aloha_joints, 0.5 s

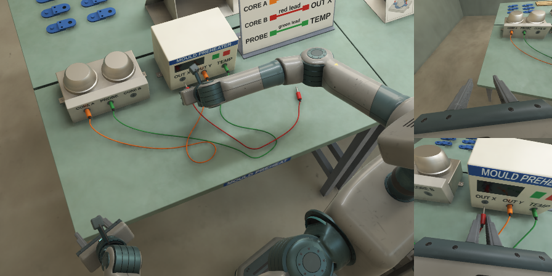R joints 72 8 -87 82 -149 86 90, 772 8 59, 64 -16 -75, -24 -97 0, 15. L joints 106 104 -114 132 -130 51 47, 496 545 164, 71 6 -70, 9 -100 0, 60. Torso joints 754. Base. Camera 36 545 1270, 39 -33 -86, -61 -79 3
[1.847, 1.815, -1.994, 2.309, -2.277, 0.884, 0.823, 0.47, 1.256, 0.141, -1.520, 1.428, -2.604, 1.509, 1.566, 0.11, 0.754, 0.000, 0.000, 0.000]

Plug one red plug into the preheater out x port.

[1.847, 1.815, -1.994, 2.309, -2.277, 0.884, 0.823, 0.47, 1.260, 0.140, -1.516, 1.399, -2.599, 1.488, 1.548, 0.00, 0.754, 0.000, 0.000, 0.000]
